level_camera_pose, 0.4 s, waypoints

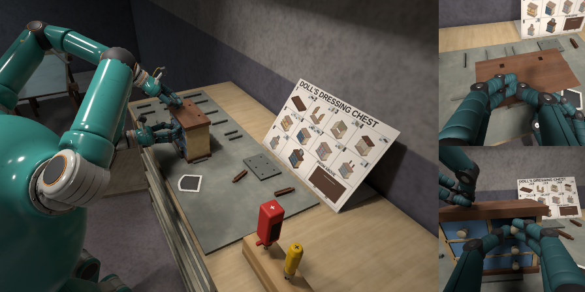R -157 549 838, 91 2 42, 42 0 -91, 3, tips 0 -10 145, 12 9 147, -12 12 146. L -160 492 921, 71 69 14, 19 0 -98, 0, tips 0 3 143, 12 -1 145, -12 2 144. Base. Camera 689, 0 60 80, 100 0 0
R461637459591502542542500409003t500500500i500500500m500500500 L460623480571569514519500402000t500500500i500500500m500500500 B500500500

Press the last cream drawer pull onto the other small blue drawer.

R461638459591502542542500409014t500494500i500507500m500507500 L460623480571569514520500402000t500487493i500511494m500509495
